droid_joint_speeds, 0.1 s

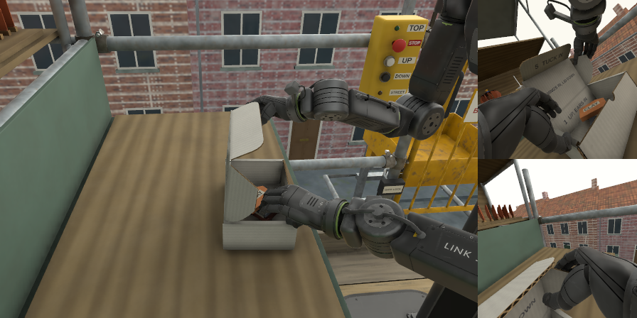R joints 3 -1 -20 111 -52 -74 113, 534 -188 197, 79 5 -61, 14 -98 10, 38, tips 12 14 105, 17 65 105, 3 64 105, -11 65 102, -23 67 91. L joints 28 40 -67 101 -23 -13 76, 489 26 115, 36 -47 -81, -67 48 -57, 37, tips 14 -15 102, 17 -64 106, 3 -65 105, -11 -65 102, -23 -67 92. Torso joints 840. Base. Camera 624 498 559, -9 -83 -56, -99 10 1

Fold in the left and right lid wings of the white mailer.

[0.00, 0.00, 0.00, 0.00, 0.00, 0.00, 0.00, 0.53, 0.000, 0.000, 0.000, 0.000, 0.000, 0.000, 0.000, 0.000, 0.000, 0.000, 0.000, 0.000, 0.000, 0.000, 0.000, 0.00, 0.00, 0.00, 0.00, 0.00, 0.00, 0.00, 0.47, 0.000, -0.017, -0.007, 0.000, 0.000, 0.000, 0.000, 0.000, 0.000, 0.000, 0.000, 0.000, 0.000, 0.000, 0.000, 0.000, 0.000, 0.000, 0.00]
